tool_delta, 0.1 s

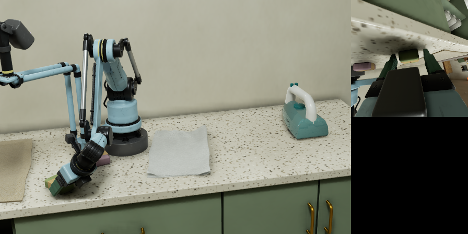R -356 820 1509, -51 72 47, -68 -1 -73, 72. Camera 844, -1 38 93, 100 4 0

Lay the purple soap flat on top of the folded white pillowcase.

R500513499500499500500
